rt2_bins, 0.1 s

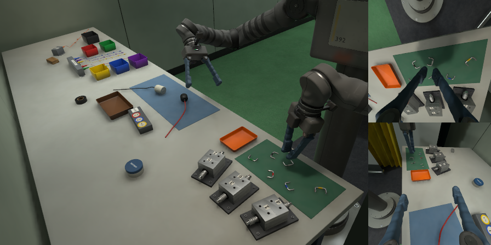R 487 -376 161, 37 70 -61, 93 -25 27, 124. L 522 26 64, 10 -15 -98, 48 87 -9, 14. Camera 1127 309 667, -48 -64 -59, -74 66 -11

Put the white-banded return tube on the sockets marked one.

0 128 128 128 128 128 128 0 128 128 128 128 128 128 225
